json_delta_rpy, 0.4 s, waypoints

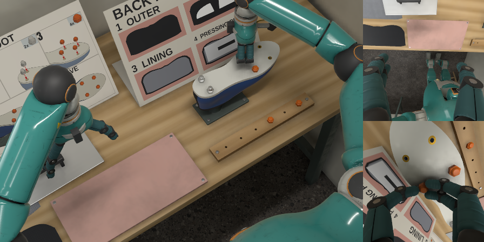R 618 -302 138, 0 1 -100, -89 46 0, 9, tips 0 -16 130, 12 11 131, -12 9 132. L 455 224 357, 0 0 -100, 0 -100 0, 126, tips 0 75 145, 12 -74 147, -12 -74 147. Base. Camera -151 303 1386, 46 -24 -85, -52 -86 -4

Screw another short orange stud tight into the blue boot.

{"right": {"position": {"x": 0.8, "y": -1.1, "z": -0.7}, "rotation": {"roll": 0.0, "pitch": 0.0, "yaw": -21.3}, "grip": 0.00, "thumb": {"thumb_x": 0.0, "thumb_y": 5.7, "thumb_z": -2.7}, "index": {"index_x": 0.0, "index_y": -5.4, "index_z": -2.6}, "middle": {"middle_x": 0.0, "middle_y": -4.4, "middle_z": -4.0}}, "left": {"position": {"x": 0.3, "y": -0.2, "z": -0.1}}, "base": {"forward": 0.1, "left": 0.0, "turn_left": 0.0}}
